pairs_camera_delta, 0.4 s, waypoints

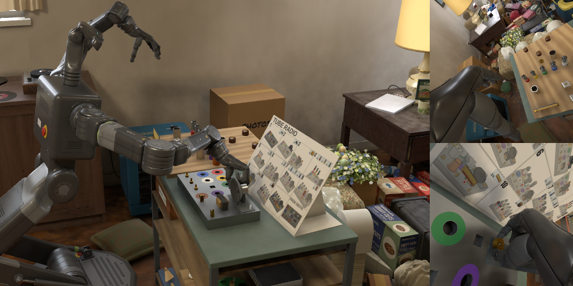R 86 171 2014, 4 100 0, 99 -4 11, 9, tips 14 30 124, 17 64 126, 7 45 69, -10 42 61, -21 40 56. L -294 -360 2379, -1 92 39, -88 18 -44, 96, tips 15 12 123, 21 -106 124, 4 -106 125, -13 -107 122, -28 -104 102. Base. Camera 1006, 1 -92 -39

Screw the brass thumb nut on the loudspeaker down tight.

R: position x=+0 y=+0 z=+0 rotation rx=+0.0 ry=+0.1 rz=+0.0 grip=+7 thumb thumb_x=-5 thumb_y=-5 thumb_z=+0 index index_x=+5 index_y=+3 index_z=+0 middle middle_x=+0 middle_y=+0 middle_z=-1 ring ring_x=+0 ring_y=+0 ring_z=+0 little little_x=+1 little_y=+0 little_z=-1 | L: position x=+0 y=+0 z=+0 | base forward=+0 left=+0 turn_left=+0.0
